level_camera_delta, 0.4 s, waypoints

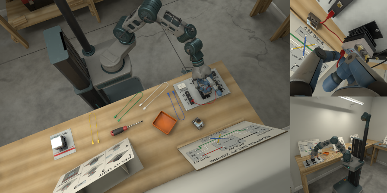R 271 1029 451, 33 71 -62, 88 0 47, 0, tips 0 -8 156, -24 0 99, 0 11 158, -126 0 136. Base. Camera 1996, -7 92 38, 100 7 0

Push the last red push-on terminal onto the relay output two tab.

R499502501500500501522t500486500i500500500m500508500r500500500 B500500500
